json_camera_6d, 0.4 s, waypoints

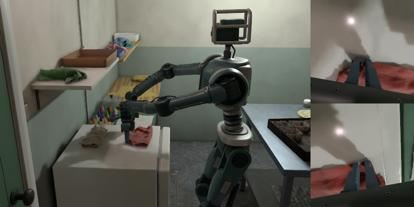R -147 157 1919, 0 95 32, 4 -32 95, 13. L -162 213 1754, 0 95 32, 9 -32 94, 13. Base. Camera 773, 0 -95 -32
{"right": {"position": [-0.147, 0.157, 1.919], "rotation": [-0.999, -0.014, 0.040, 0.043, -0.320, 0.946], "gripper": 0.013}, "left": {"position": [-0.162, 0.213, 1.754], "rotation": [-0.996, -0.033, 0.088, 0.094, -0.316, 0.944], "gripper": 0.013}, "base": [0.000, 0.000, 0.000]}

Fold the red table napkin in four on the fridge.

{"right": {"position": [-0.146, 0.161, 1.917], "rotation": [-0.999, -0.014, 0.041, 0.044, -0.313, 0.949], "gripper": 0.007}, "left": {"position": [-0.161, 0.214, 1.759], "rotation": [-0.996, -0.032, 0.085, 0.091, -0.318, 0.944], "gripper": 0.007}, "base": [0.000, 0.000, 0.000]}
